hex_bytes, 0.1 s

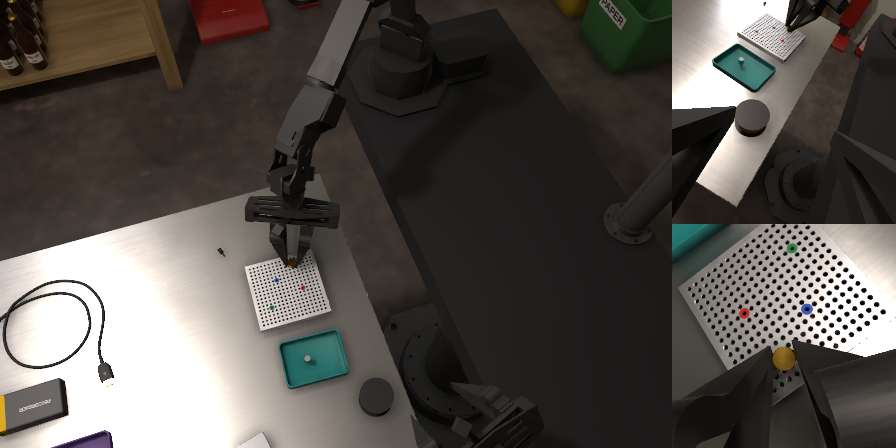R -66 876 428, -4 87 -49, -100 1 9, 14. L 138 752 158, -44 61 65, 80 -6 60, 66. Camera 1755, 1 87 49, 100 -1 0

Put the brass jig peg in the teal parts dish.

82F7FC7B6804807800CFA800800800800800800000
